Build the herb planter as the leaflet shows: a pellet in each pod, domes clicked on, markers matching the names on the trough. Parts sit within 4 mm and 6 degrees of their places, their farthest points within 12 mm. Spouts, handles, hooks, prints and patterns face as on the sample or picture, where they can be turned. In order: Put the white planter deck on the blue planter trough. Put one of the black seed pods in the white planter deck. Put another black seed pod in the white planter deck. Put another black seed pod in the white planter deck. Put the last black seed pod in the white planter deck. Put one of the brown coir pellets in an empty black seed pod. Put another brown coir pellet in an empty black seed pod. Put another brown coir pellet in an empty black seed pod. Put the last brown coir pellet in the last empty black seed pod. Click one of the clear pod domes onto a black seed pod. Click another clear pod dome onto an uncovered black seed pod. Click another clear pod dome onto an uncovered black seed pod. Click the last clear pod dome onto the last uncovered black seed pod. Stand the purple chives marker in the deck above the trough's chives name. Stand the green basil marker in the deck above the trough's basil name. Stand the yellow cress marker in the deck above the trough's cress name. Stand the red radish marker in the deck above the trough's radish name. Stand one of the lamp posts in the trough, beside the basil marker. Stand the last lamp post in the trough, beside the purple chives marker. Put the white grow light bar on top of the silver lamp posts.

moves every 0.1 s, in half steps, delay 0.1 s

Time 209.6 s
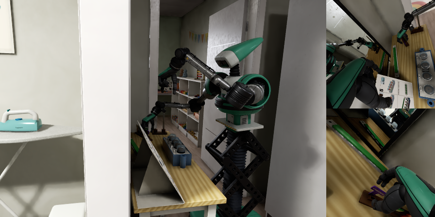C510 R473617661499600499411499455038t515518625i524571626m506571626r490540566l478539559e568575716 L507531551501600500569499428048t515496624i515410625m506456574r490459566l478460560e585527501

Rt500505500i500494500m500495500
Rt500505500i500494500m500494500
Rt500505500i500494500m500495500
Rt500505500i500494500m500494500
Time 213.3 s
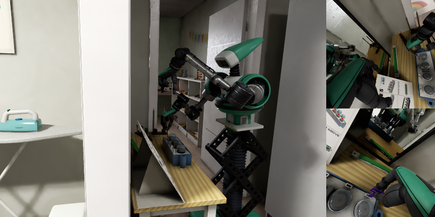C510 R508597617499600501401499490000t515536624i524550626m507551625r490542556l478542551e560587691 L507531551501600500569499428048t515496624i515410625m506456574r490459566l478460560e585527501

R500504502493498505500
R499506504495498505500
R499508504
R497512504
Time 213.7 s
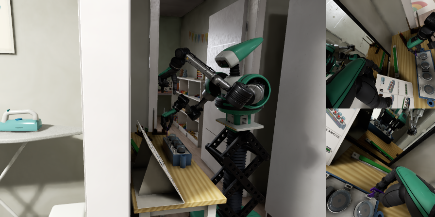C510 R507599617496600498401496489000t515536624i524550626m507551625r490542556l478542551e563587694 L507531552501600500569499428048t515496624i515410625m506456574r490459566l478460560e585527501

R495512503
R498506502
hold
R500500500
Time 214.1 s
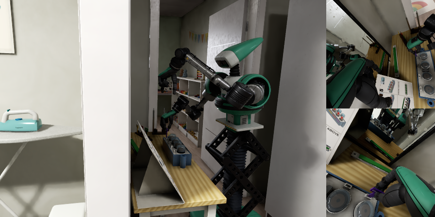C510 R507600618496600498401496489000t515536624i524550626m507551625r490542556l478542551e563587694 L507531551501600500569499428048t515496624i515410625m506456574r490459566l478460560e585527501

R500500500
R500502500
R502508500
R502516500
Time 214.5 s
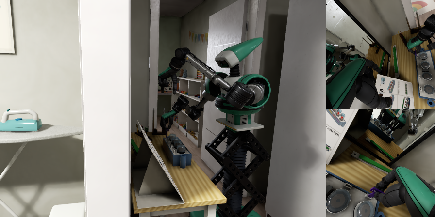C510 R507601618496600498401496489000t515536624i524550626m507551625r490542556l478542551e564587694 L507531551501600500569499428048t515496624i515410625m506456574r490459566l478460560e585527501

R502518500500500502500
R500514500
R500508500
hold
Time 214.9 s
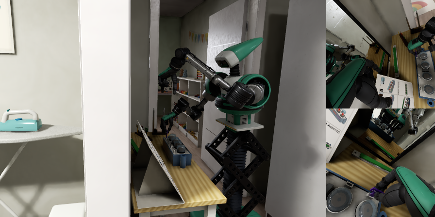C510 R507604618495600498401495489000t515536624i524550626m507551625r490542556l478542551e565588695 L507531552501600500569499428048t515496624i515410625m506456574r490459566l478460560e585527501

hold
R502498500t501506498i499497499m499497498
Rt500501500i500501500m500499500
R500496500t500499500m500501500
R500496500t500499500i500502500m500502500
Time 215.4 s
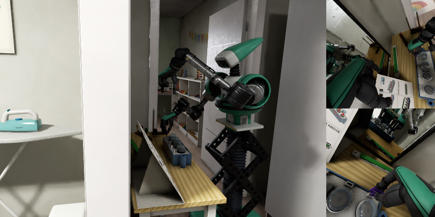C510 R507604618495600498401495489001t515535625i524550625m507552626r490542556l478542551e565588695 L507531551501600500569499428048t515496624i515410625m506456574r490459566l478460560e585527501

R500490500t500499500i501506502m500503500
R502482502t501498499i501506501m500503500
R499464504t501492499i500513499m500510500r500500503l501498502
R496450509502498500500t500488500i500513499m500514500r500499504l500499503
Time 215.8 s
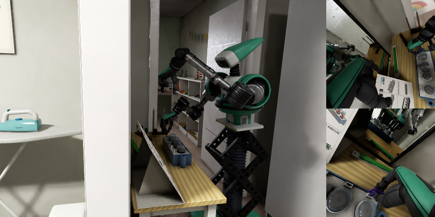C510 R507601618495600498401495489006t515533624i524552626m507555626r490542556l478542551e564587695 L507531551501600500569499428048t515496624i515410625m506456574r490459566l478460560e585527501

R478458536508492502500i500517499m500514500r500497505l501498506
R457478567516484503500t500495500i500512500r500499506l500499504
R446496585518480504500t500500499i500506500
R444506591517480506500t500501500r500501503l500500502
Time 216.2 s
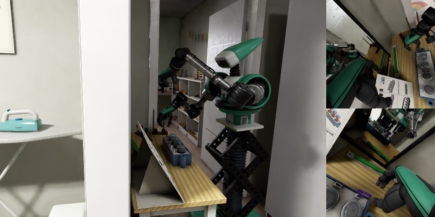C510 R501594627493600505402494481032t515522624i524570626m507570625r490540563l478540556e562582702 L507531551501600500569499428048t515496624i515410625m506456574r490459566l478460560e585527501

R444512591517480506500r500500502e515454575
R445514589517478506500r500500502
R445518587519478506500l500500501
R447522587519480506500
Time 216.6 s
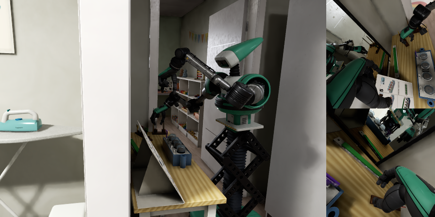C510 R489596646488598516406495465032t515523625i524570625m507570625r490540566l478540558e565572716 L507531552501600500569499428048t515496624i515410625m506456574r490459566l478460560e585527501

R447524589517480506500
R447528587517480506500l501500501
R447532585517480508500
R450536582517480508500l501499501
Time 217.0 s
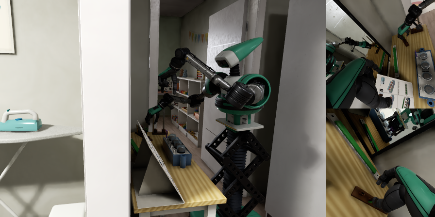C510 R478602665481594527413497451032t515523625i524570625m507570625r490540566l479540559e568565724 L507531552501600500569499428048t515496624i515410625m506456574r490459566l478460560e585527501

R462538566515482505500
R474538546511486504500
R487524522
R496508507504498501500
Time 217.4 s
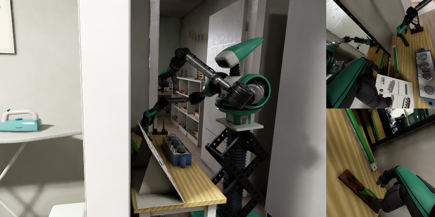C510 R470609677475591533419499441032t515523625i524570625m507570625r490540566l479539560e569562727 L507531552501600500569499428048t515496624i515410625m506456574r490459566l478460560e585527501

R500500500502500500500
hold
hold
R500498498e506518493
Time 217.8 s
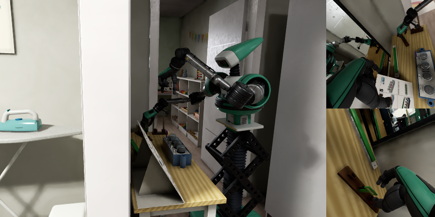C510 R470610678474590534419499441032t515523625i524570625m507570625r490540566l479539560e569562726 L507531551501600500569499428048t515496624i515410625m506456574r490459566l478460560e585527501

Re512538482
Re516552473
Re517554467
Re515552466
